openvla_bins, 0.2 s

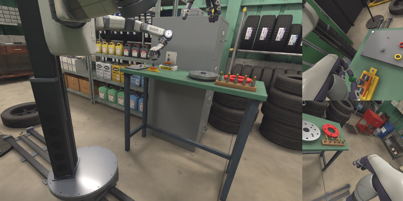R 185 -324 596, -5 93 38, 97 -3 22, 96, tips 15 -12 123, 21 106 124, 4 106 125, -13 107 122, -28 104 102. L 20 -321 1234, -6 93 37, 91 -11 39, 6, tips 18 -31 107, 18 -59 108, 6 -45 63, -10 -43 56, -22 -42 51. Base. Camera 1129, 5 -93 -38

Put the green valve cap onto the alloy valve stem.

128 128 128 128 128 128 255 128 128 128 128 128 128 128 128 128 128 128 128 128 128 128 129 128 128 131 71 105 31 128 129 128 128 127 128 128 128 128 128 128 128 128 128 128 128 128 128
